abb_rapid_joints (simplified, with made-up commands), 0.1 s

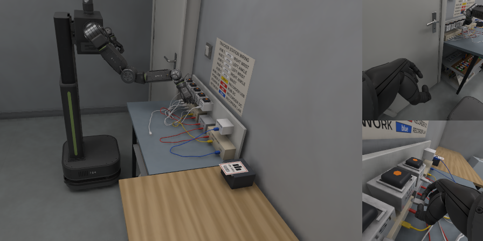R joints 35 16 15 64 -25 -68 82, 618 -512 116, 44 -2 -90, -3 -100 0, 3, tips 15 27 91, 17 47 92, 6 38 52, -9 37 46, -18 35 42. L joints -51 40 45 131 95 -67 -9, 271 317 181, -14 -51 -85, -96 26 0, 11, tips 14 -23 90, 14 -56 91, 5 -36 62, -9 -34 56, -18 -33 50. Torso joints 781. Base. Camera 4 -1889 843, 32 81 -49, 94 -32 10
T_ROB_R: MoveAbsJ [35.2,16.5,15.4,63.7,-25.1,-68.1,82.4], v10, fine, tool0;
T_ROB_R: g_MoveTo 3.1;
T_ROB_R: Set_thumb [14.9,27.1,90.8];
T_ROB_R: Set_index [17.0,47.2,92.4];
T_ROB_R: Set_middle [5.6,38.2,51.9];
T_ROB_R: Set_ring [-8.9,36.5,46.5];
T_ROB_R: Set_little [-18.4,35.5,42.1];
T_ROB_L: MoveAbsJ [-50.9,40.2,44.8,131.2,94.6,-66.5,-8.9], v10, fine, tool0;
T_ROB_L: g_MoveTo 10.6;
T_ROB_L: Set_thumb [14.1,-22.9,90.4];
T_ROB_L: Set_index [14.5,-56.2,91.4];
T_ROB_L: Set_middle [4.8,-36.1,62.1];
T_ROB_L: Set_ring [-8.6,-33.9,55.8];
T_ROB_L: Set_little [-18.2,-32.9,49.8];
Set_torso [781.1];
Set_base [0.0,0.0,0.0];

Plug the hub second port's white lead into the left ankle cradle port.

T_ROB_R: g_MoveTo 0.0;
T_ROB_R: Set_thumb [15.7,38.8,85.0];
T_ROB_R: Set_index [17.5,36.2,85.3];
T_ROB_R: Set_middle [5.6,38.2,51.7];
T_ROB_R: Set_ring [-9.0,36.7,46.1];
T_ROB_R: Set_little [-18.1,35.5,42.2];
T_ROB_L: g_MoveTo 10.4;
T_ROB_L: Set_thumb [14.0,-22.9,90.4];
T_ROB_L: Set_index [14.4,-55.9,91.3];
T_ROB_L: Set_middle [5.3,-35.9,61.7];
T_ROB_L: Set_ring [-8.6,-34.0,55.7];
T_ROB_L: Set_little [-17.7,-32.5,50.1];
